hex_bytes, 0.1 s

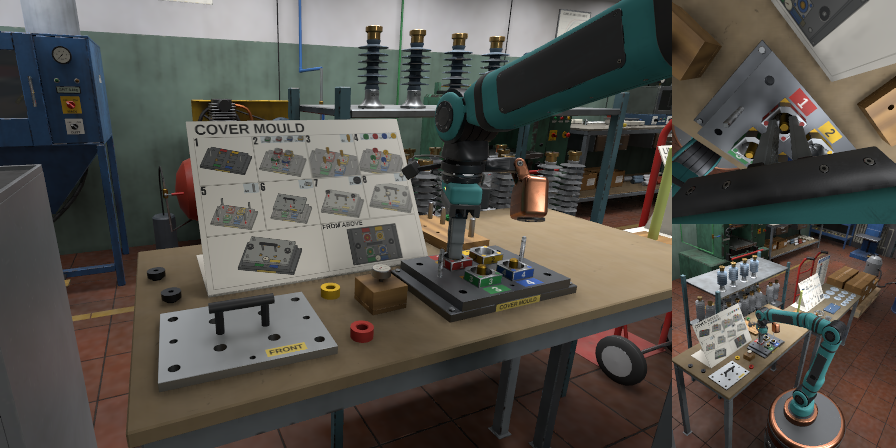R 209 255 682, 0 100 0, 12 0 99, 16. Base. Camera 315, 0 30 95, 100 -1 0

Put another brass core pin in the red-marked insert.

800800800800800800C8F800800800
